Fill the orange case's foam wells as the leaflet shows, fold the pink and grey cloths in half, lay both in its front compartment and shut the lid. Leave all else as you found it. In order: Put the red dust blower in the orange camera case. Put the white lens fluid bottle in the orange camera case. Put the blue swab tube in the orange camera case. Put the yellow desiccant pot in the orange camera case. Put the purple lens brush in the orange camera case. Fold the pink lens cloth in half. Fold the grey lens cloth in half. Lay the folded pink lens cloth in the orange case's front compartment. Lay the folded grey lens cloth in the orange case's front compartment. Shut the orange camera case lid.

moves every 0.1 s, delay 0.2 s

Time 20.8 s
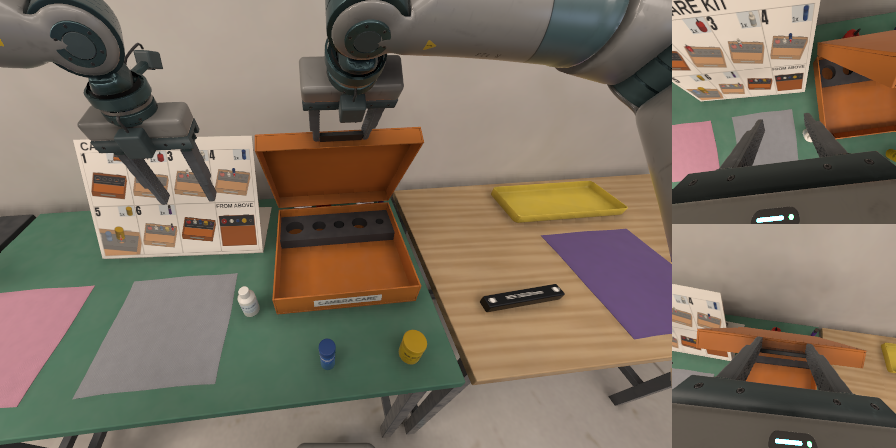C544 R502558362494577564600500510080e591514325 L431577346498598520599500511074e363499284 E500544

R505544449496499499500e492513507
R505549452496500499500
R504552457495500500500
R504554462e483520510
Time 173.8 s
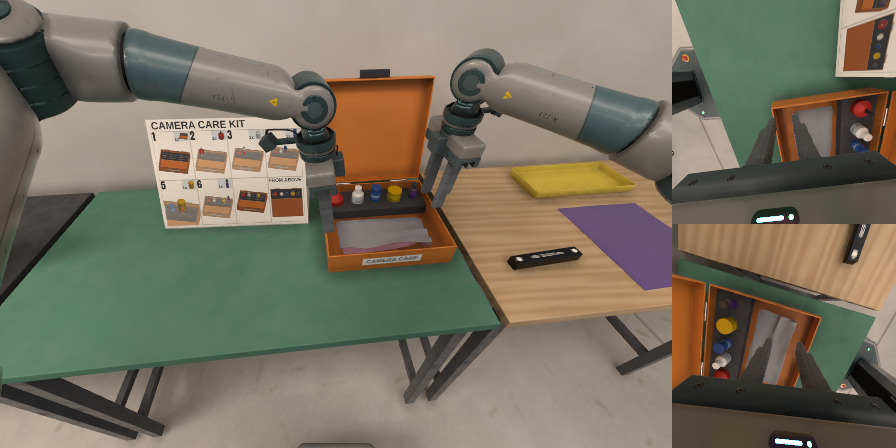C544 R555596376498600507529507405050e619542318 L490602353509600502489499599030e403514323 E500544

R486467529510481492500 L439489466
R485467530510480492506 L439490466
R485466531510480492500 L439490466e445503460
R484466530510480493506 L439490466e446504456
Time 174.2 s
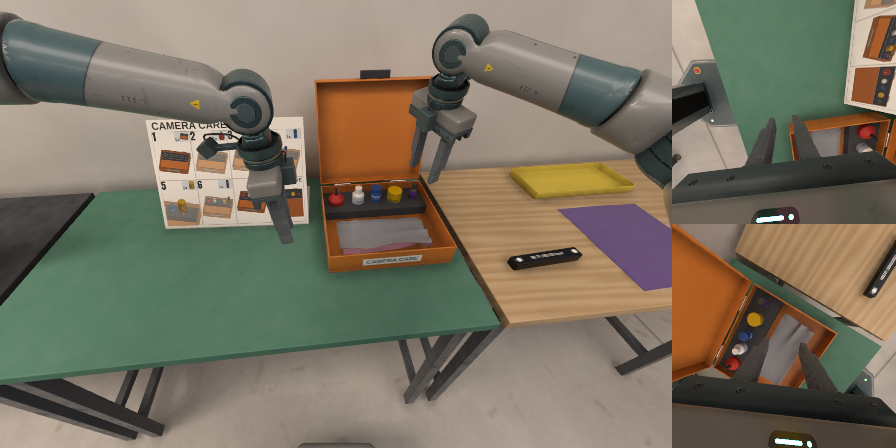C544 R551585387505598519552513416062e611535322 L469599342509600502489499599030e382512312 E500544

R485465530510480493500 L440489466e447507452
R485466530510480492506 L440489466e448512449
R485466530510481492500 L440489466e450516446
R485466530511481492506 L439490466e452519442
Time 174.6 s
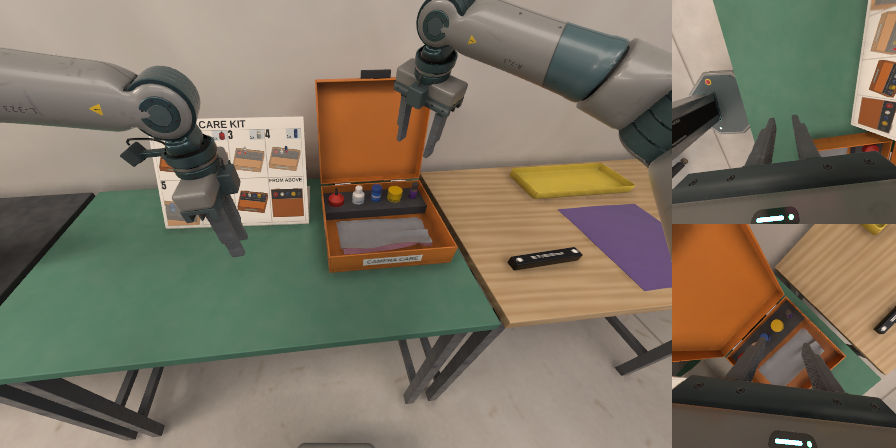C544 R545573398507595531572516433074e604528325 L448595330509600502489499599030e362514294 E500544

R485465530511481493500 L439490466
R485466530510480493507 L442490467
R485466530510480493500 L451491472
R484466530510480492506 L463493479
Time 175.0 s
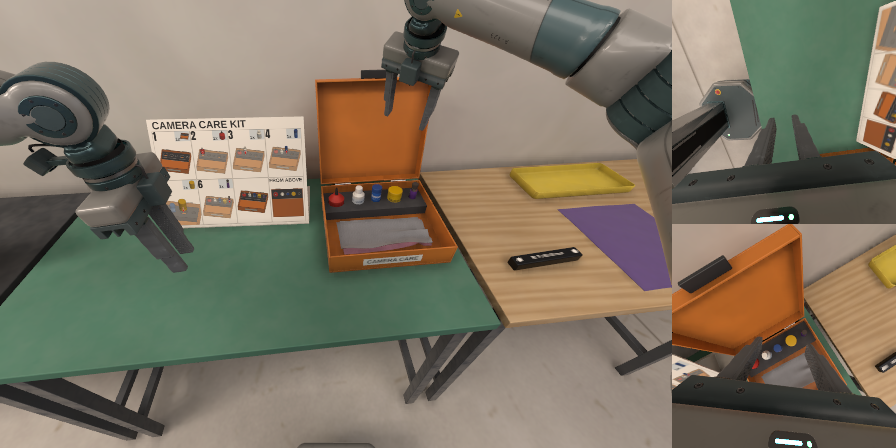C544 R540562409507590544587516454087e597523326 L427591319509600502489499599030e346522272 E500544

R485466530510480493500 L479496488
R485465530511480493506
R485465529511481493500
R484467529510481493505
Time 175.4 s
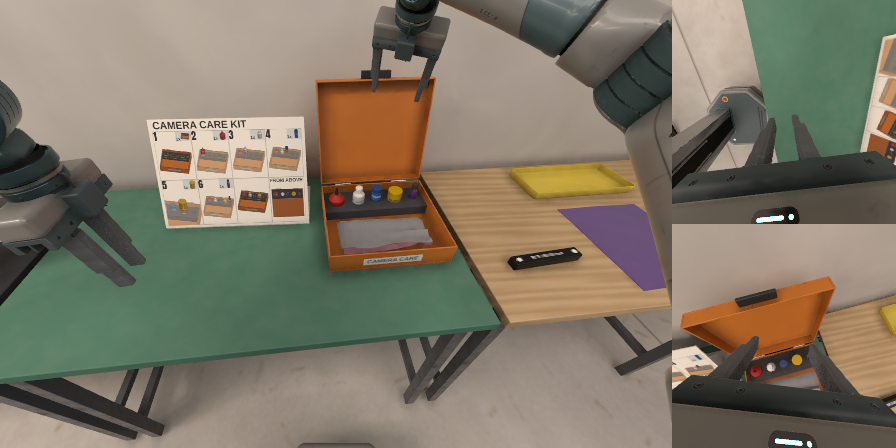C544 R534550420503584555597511478099e591519327 L415589313509600501489500599030e340528262 E500544

R484473533510481493500
R484482536509483493500
R489498533507488495500 L500499499
R494509526
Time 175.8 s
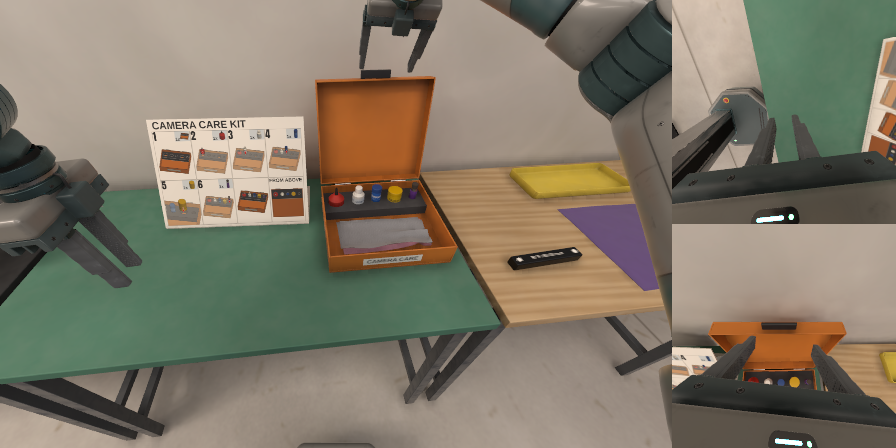C544 R528539432496577564600503503104e583516328 L415589312508600501489500599030e340528263 E500544

R499511515
R501507506
hold
hold
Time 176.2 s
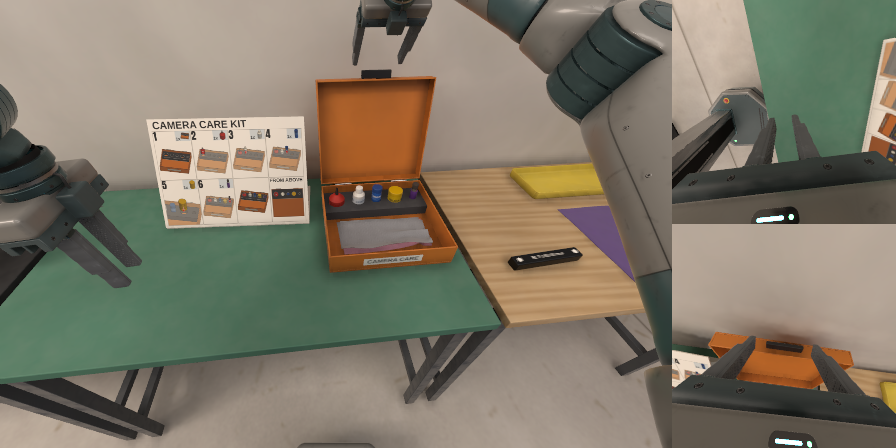C544 R526541440493575566599500510104e578519330 L415589312508600501489500599030e340528262 E500544

hold
R501499499
hold
L502499499
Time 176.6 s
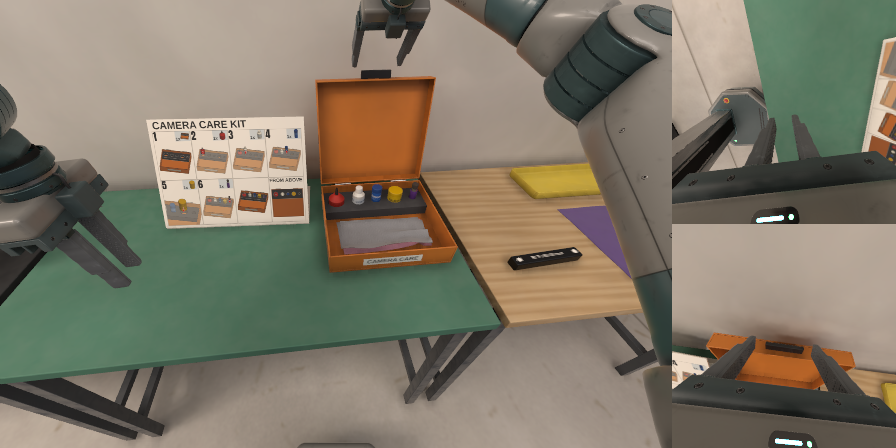C544 R526542441493574567599500510104e578519330 L415589312508600501489500599030e340528262 E500544

hold
L502498499
hold
hold
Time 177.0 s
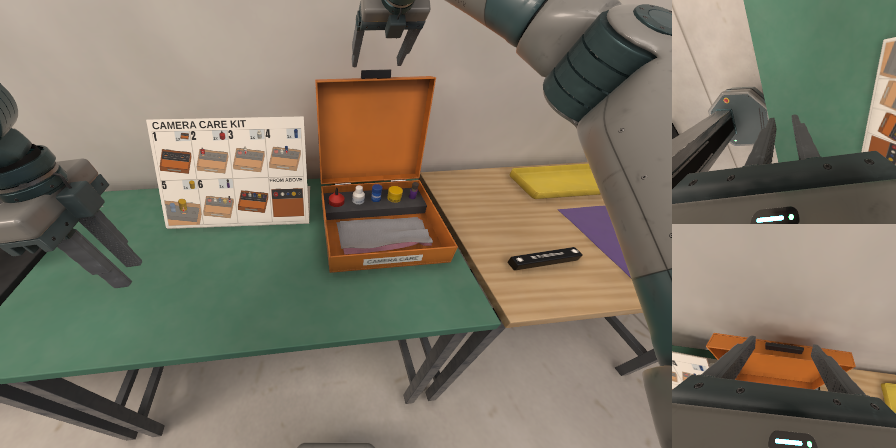C544 R526542441493574567599500510104e578519330 L415589312508600501489500599030e340528263 E500544

hold
R501507503500500500497
R500515508
R500521511
R500519511500500500497
R501513507
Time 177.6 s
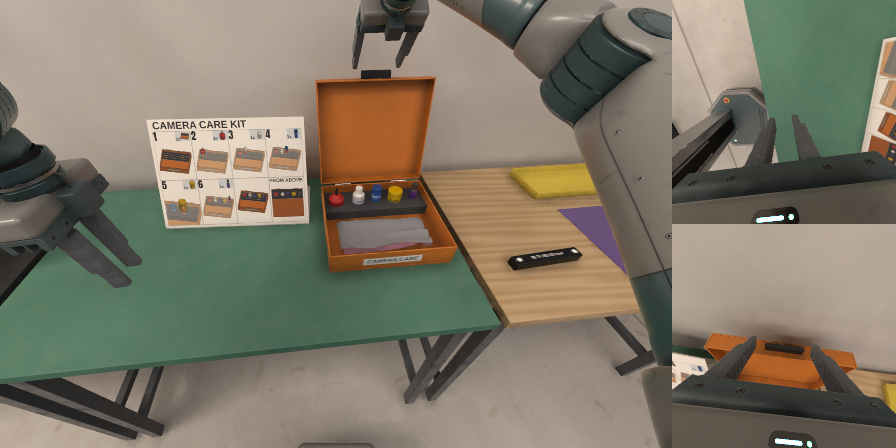C544 R525545443493574566599500510101e577521331 L415589312508600501489500599030e340528263 E500544

hold
hold
R501499498501500500497
hold
